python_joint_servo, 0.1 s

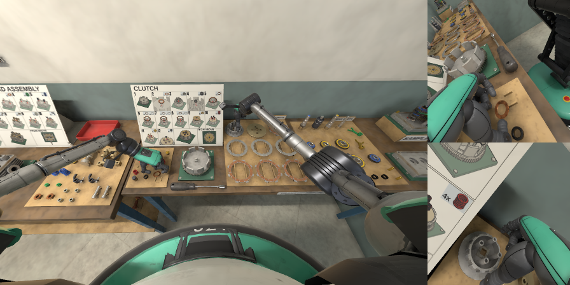R joints 45 18 -44 63 21 -59 33, 635 -155 68, -1 -1 -100, 100 -3 -1, 66, tips 15 -8 124, 15 102 125, 6 43 74, -10 40 66, -21 39 60. L joints 45 55 -70 81 108 -66 -79, 383 236 11, -17 2 -99, 3 100 1, 28, tips 16 -17 107, 16 -77 107, 6 -43 74, -10 -40 66, -21 -39 60. Torso joints 411. Base. Head -3 51. Camera 81 -4 595, 62 -3 -78, -5 -100 0
right.servo_j([0.794, 0.318, -0.761, 1.099, 0.370, -1.034, 0.572])
right.gripper.move(0.066)
right.move_thumb(0.015, -0.008, 0.124)
right.move_index(0.015, 0.102, 0.125)
right.move_middle(0.006, 0.043, 0.074)
right.move_ring(-0.010, 0.040, 0.066)
right.move_little(-0.021, 0.039, 0.060)
left.servo_j([0.778, 0.953, -1.227, 1.409, 1.884, -1.149, -1.383])
left.gripper.move(0.028)
left.move_thumb(0.016, -0.017, 0.107)
left.move_index(0.016, -0.077, 0.107)
left.move_middle(0.006, -0.043, 0.074)
left.move_ring(-0.010, -0.040, 0.066)
left.move_little(-0.021, -0.039, 0.060)
torso.move(0.411)
base.move(0.000, 0.000, 0.000)
head.move(-0.051, 0.888)

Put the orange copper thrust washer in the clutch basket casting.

right.servo_j([0.793, 0.319, -0.761, 1.100, 0.370, -1.034, 0.572])
right.gripper.move(0.065)
right.move_ring(-0.010, 0.040, 0.067)
right.move_little(-0.021, 0.039, 0.059)
left.servo_j([0.766, 0.927, -1.231, 1.368, 1.877, -1.144, -1.402])
left.move_thumb(0.016, -0.017, 0.106)
left.move_index(0.015, -0.077, 0.107)
left.move_little(-0.022, -0.039, 0.060)
head.move(-0.053, 0.886)
